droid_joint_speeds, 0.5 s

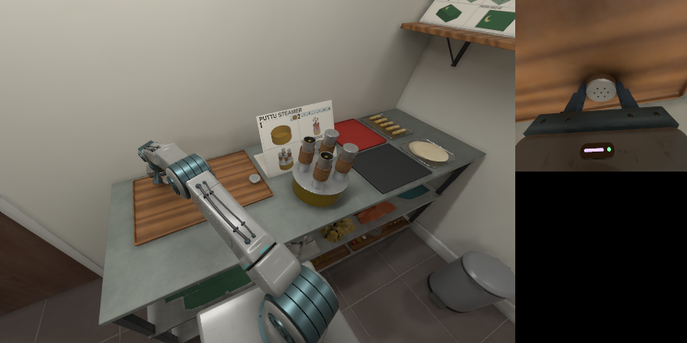R joints -21 71 0 43 -10 52 34, 778 249 841, 27 -4 -96, 13 99 0, 56. Torso joints 530. Base. Head -23 44. Camera -1 118 1545, 66 -28 -70, -39 -92 0

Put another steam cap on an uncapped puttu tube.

[0.06, -0.37, 0.00, 0.43, 0.01, -0.07, -0.05, 0.58, 0.000, 0.000, 0.000, 0.000, 0.00, 0.00]
